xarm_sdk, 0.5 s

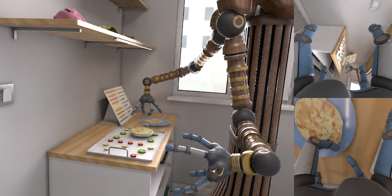R 610 -566 48, -5 5 -100, 69 -72 -7, 40, tips 0 -29 163, 145 0 158, 0 30 163, -145 0 157. L 239 560 143, 92 -31 -25, 39 62 68, 195, tips 0 110 179, 110 0 179, 0 -110 179, -110 0 179. Base. Camera 213 1417 512, 20 -97 -16, -98 -21 5
right.set_servo_cartesian([609.8, -566.3, 48.2, -175.8, -0.1, 43.9])
right.set_gripper_position(172)
right.move_thumb(0.0, -29.3, 162.7)
right.move_index(145.4, 0.0, 157.9)
right.move_middle(0.0, 29.8, 162.5)
right.move_ring(-145.5, 0.0, 157.4)
left.set_servo_cartesian([239.2, 559.5, 143.5, 110.5, 43.8, 86.1])
left.set_gripper_position(850)
left.move_thumb(0.0, 109.7, 178.9)
left.move_index(109.7, 0.0, 178.9)
left.move_middle(-0.4, -110.0, 178.8)
left.move_ring(-109.8, 0.0, 178.8)
base.move(0.0, 0.0, 0.0)

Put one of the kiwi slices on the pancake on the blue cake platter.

right.set_servo_cartesian([603.7, -531.8, 80.6, -176.3, -0.1, 42.6])
right.set_gripper_position(215)
right.move_thumb(0.0, -34.3, 163.7)
right.move_index(144.9, 0.0, 158.4)
right.move_middle(0.0, 34.8, 163.5)
right.move_ring(-145.7, 0.0, 157.2)
left.set_servo_cartesian([239.3, 559.7, 143.3, 110.4, 43.9, 86.0])
left.move_middle(0.0, -109.8, 178.8)
base.move(0.1, 0.0, 0.0)
